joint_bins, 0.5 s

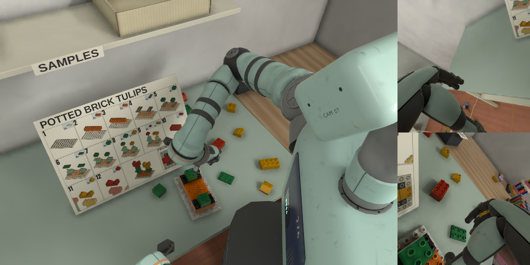R joints 44 65 -70 127 127 -141 -99, 256 -305 844, 1 0 -100, -67 -74 -1, 37, tips 13 5 98, 13 72 97, 5 37 63. L joints 63 54 -62 140 82 -121 132, 386 123 986, 0 0 -100, -100 0 0, 81, tips 13 10 103, 18 -89 104, 3 -90 105. Torso joints 282. Base. Camera 226 253 1630, 7 -66 -75, -99 -16 4

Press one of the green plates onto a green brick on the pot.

92 133 99 161 47 123 94 80 128 131 128 128 125 126 128 128 127 128 128 128 128 128 128 127 255 128 128 128 128 128 128 128 128 128 128 128 128 128
